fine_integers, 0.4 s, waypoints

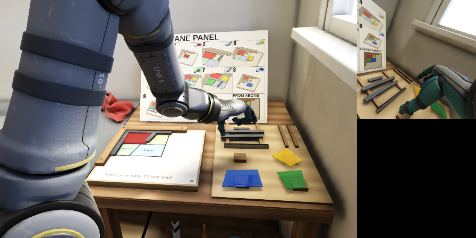R 475 -221 956, 44 -23 -87, 21 -92 34, 47, tips 13 -1 105, 13 80 106, 6 36 62. Base. Camera -120 -180 1269, 88 16 -44, 14 -99 -7
47503,-22078,95605,27498,4041,5981,4697,1311,-139,10490,1270,8008,10552,553,3628,6216,0,0,0

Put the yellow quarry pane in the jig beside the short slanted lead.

45642,-29411,94700,27451,-7561,7212,4744,1307,-136,10492,1273,8028,10549,549,3610,6173,-3,4,0
